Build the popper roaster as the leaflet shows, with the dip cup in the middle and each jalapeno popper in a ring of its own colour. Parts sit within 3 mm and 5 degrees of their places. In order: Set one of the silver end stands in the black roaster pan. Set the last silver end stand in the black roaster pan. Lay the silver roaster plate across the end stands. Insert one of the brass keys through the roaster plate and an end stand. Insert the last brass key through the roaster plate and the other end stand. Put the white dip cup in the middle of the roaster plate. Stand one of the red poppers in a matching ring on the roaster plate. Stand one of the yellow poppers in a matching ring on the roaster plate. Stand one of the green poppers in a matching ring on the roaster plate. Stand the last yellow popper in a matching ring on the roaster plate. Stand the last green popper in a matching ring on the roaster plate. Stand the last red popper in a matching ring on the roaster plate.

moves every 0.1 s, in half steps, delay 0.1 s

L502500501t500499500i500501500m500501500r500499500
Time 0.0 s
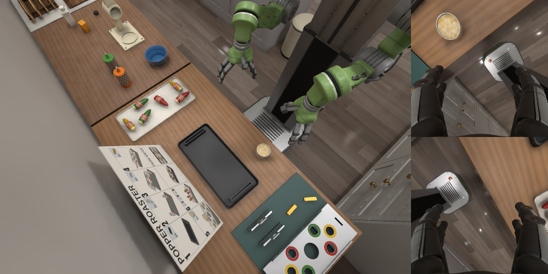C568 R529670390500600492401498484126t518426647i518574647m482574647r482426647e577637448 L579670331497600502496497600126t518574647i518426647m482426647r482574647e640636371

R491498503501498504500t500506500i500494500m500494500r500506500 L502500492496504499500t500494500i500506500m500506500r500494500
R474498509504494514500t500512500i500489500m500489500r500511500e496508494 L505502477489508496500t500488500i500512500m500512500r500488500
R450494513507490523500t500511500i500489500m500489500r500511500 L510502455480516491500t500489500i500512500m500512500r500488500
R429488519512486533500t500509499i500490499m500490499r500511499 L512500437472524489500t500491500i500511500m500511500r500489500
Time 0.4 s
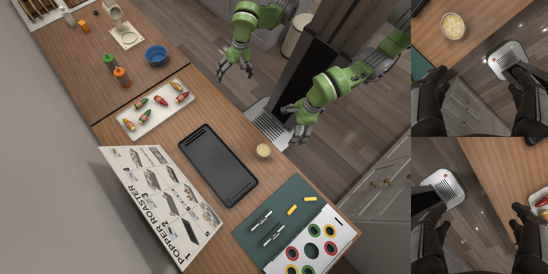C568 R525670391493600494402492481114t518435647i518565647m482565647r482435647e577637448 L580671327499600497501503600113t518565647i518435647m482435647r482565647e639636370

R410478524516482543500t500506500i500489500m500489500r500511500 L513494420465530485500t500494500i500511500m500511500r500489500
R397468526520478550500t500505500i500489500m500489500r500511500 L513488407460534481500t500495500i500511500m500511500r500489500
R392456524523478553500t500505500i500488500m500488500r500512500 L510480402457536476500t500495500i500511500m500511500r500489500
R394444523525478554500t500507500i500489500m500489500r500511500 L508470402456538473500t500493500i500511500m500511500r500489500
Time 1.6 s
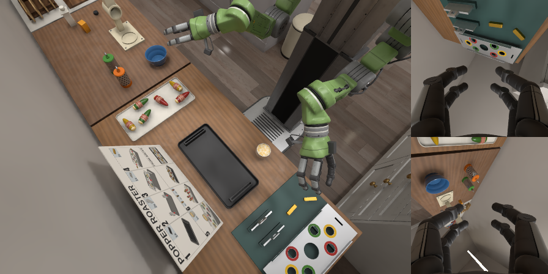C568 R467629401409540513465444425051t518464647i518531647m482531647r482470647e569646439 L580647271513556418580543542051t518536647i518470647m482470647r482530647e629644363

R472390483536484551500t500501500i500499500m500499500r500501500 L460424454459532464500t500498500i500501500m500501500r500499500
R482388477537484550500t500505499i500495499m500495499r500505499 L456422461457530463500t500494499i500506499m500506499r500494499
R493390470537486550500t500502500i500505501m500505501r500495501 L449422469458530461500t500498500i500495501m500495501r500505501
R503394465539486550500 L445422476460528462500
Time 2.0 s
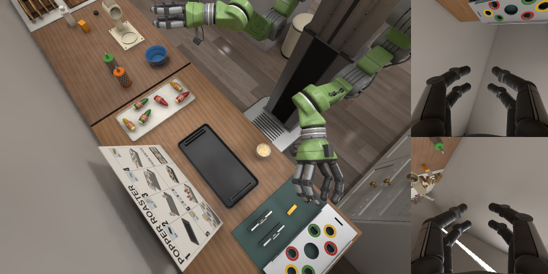C568 R459601396400497506496462408036t518472646i518524646m482524646r482476646e566648437 L569628258502523403597523508036t518528646i518476646m482476646r482524646e625645360

R513398460541486549500 L440424483458528461500
R520404456539488548500 L438424491458526461500
R528412452539490548500 L435430500458526461500
R536418446542490547500 L430434509456526461500
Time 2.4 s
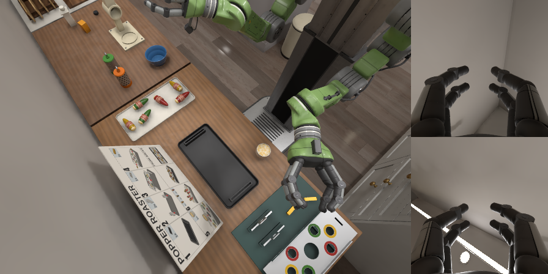C568 R462578387407463491512493401039t518473646i518528646m482528646r482472646e564648435 L555611255486495401599492486039t518528646i518473647m482473647r482527647e622645358

R544426443542488547500 L427438517456524461500
R549436440542488547500 L426444522456524461500
R552448437542490547500 L424448528456524461500
R556458436542492547500 L424454534456524461500
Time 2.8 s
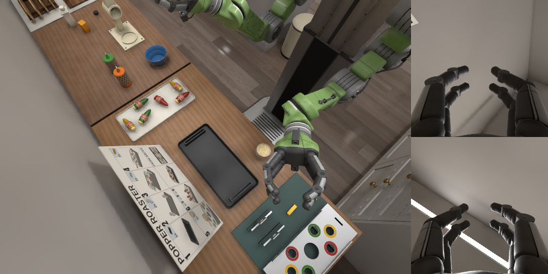C568 R470564375423442473515524404040t518473646i518528646m482528646r482472646e563647434 L540599258467474409590462478040t518528646i518472647m482472647r482528647e619645356

R559470433544492548500 L423462543455522463500
R564482430544490546500 L423470549455522463500
R569492430543486543500e501478504 L424480555455524463500
R571504428543484543500e498482499 L424486562455528464500e497492497
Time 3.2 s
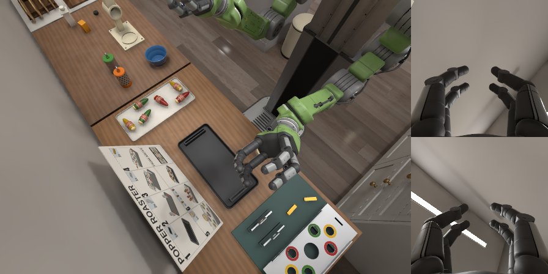C568 R483557359447433449506557418040t518473646i518528646m482528646r482472646e563644434 L522591266444460427571432483040t518528646i518472647m482472647r482528647e616643354

R564518432545488544500 L422496567457532465500
R551528441545498544500 L422504574457534470500e488472490
R539538450545504544500 L425516583460538468500e483488486
R534546452547506544500e496496499 L430526587462540467500e483486486
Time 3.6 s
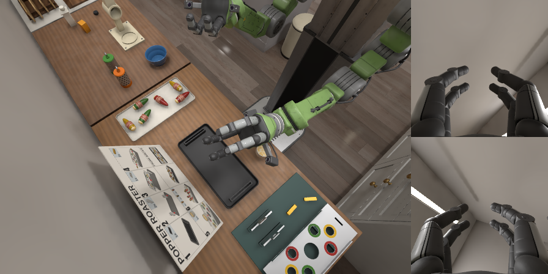C568 R498561342473442423484581444040t518473646i518528646m482528646r482472646e562641434 L502590284418458460546411498040t518528646i518472647m482472647r482528647e614639352

R529556457547504542500e495500496 L446534571460530468500e485484487
R524566459549502539500 L464540547452514468500
R511574466551504537500 L474546529448504466500
R498576479552506535500 L479548520448502466500
